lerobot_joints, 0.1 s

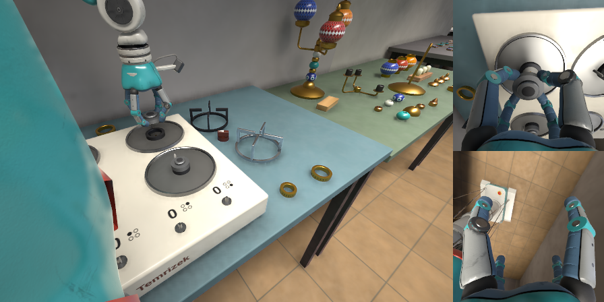R joints 94 103 -82 134 -70 85 -11, 303 -369 347, 1 1 -100, -49 -87 -1, 126, tips 0 -73 123, 72 0 123, 0 72 123, -72 0 123. L joints 25 107 -66 121 -95 47 -24, 252 519 116, 0 0 -100, 64 -77 0, 40, tips 0 26 122, 26 0 122, 0 -27 122, -27 0 122. Torso joints 536. Base. Head 52 38. Camera 129 68 343, 49 62 -61, 78 -62 0
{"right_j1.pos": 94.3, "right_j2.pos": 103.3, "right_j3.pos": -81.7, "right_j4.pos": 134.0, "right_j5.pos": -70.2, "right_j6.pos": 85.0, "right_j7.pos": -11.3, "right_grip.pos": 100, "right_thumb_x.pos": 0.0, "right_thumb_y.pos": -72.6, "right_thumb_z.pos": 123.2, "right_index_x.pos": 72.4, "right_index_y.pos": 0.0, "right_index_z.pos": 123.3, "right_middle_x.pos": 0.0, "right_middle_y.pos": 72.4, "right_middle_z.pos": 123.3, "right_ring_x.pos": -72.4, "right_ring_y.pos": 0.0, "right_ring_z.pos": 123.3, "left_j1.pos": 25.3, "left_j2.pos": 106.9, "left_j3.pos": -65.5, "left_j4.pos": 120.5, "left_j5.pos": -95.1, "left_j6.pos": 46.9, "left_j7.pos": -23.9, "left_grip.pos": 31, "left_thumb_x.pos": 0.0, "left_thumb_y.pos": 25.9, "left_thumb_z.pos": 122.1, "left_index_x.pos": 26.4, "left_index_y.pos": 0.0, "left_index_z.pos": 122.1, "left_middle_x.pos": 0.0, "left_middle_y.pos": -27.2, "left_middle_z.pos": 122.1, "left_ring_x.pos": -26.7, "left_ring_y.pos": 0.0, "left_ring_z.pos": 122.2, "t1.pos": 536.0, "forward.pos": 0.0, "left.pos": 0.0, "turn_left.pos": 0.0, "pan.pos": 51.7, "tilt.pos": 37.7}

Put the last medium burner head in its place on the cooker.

{"right_j1.pos": 94.3, "right_j2.pos": 103.4, "right_j3.pos": -81.7, "right_j4.pos": 134.1, "right_j5.pos": -70.2, "right_j6.pos": 84.9, "right_j7.pos": -11.4, "right_grip.pos": 100, "right_thumb_x.pos": 0.0, "right_thumb_y.pos": -72.5, "right_thumb_z.pos": 123.2, "right_index_x.pos": 72.3, "right_index_y.pos": 0.0, "right_index_z.pos": 123.3, "right_middle_x.pos": 0.0, "right_middle_y.pos": 72.3, "right_middle_z.pos": 123.3, "right_ring_x.pos": -72.3, "right_ring_y.pos": 0.0, "right_ring_z.pos": 123.3, "left_j1.pos": 24.9, "left_j2.pos": 106.5, "left_j3.pos": -65.6, "left_j4.pos": 121.3, "left_j5.pos": -96.3, "left_j6.pos": 46.8, "left_j7.pos": -22.3, "left_grip.pos": 20, "left_thumb_x.pos": 0.0, "left_thumb_y.pos": -6.5, "left_thumb_z.pos": 101.4, "left_index_x.pos": -16.8, "left_index_y.pos": 0.0, "left_index_z.pos": 88.9, "left_middle_x.pos": 0.0, "left_middle_y.pos": 15.8, "left_middle_z.pos": 89.7, "left_ring_x.pos": 16.5, "left_ring_y.pos": 0.0, "left_ring_z.pos": 88.7, "t1.pos": 536.1, "forward.pos": -0.2, "left.pos": 0.0, "turn_left.pos": 0.0, "pan.pos": 51.6, "tilt.pos": 37.7}
